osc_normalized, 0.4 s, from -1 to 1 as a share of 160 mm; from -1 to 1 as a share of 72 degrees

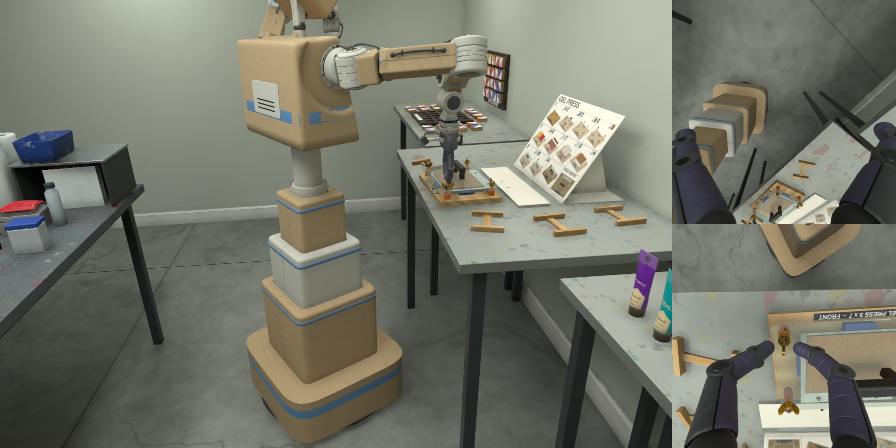R 320 -339 914, 0 0 -100, 55 83 0, 21, tips 0 -19 146, 0 19 147. L 391 429 1130, 0 0 -100, 98 18 0, 126, tips 0 101 127, 0 -103 129. Base. Camera -727 -1415 1412, 46 79 -40, 85 -53 -6

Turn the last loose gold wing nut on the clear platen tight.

[-0.002, -0.004, -0.002, -0.004, -0.002, 0.646, 0.66, 0.000, 0.000, 0.000, 0.000, 0.000, 0.000, 0.000, 0.000, 0.000, 0.000, 0.000, 0.000, -1.00, 0.000, 0.000, 0.000, 0.000, 0.000, 0.000, 0.000, 0.000, 0.000]
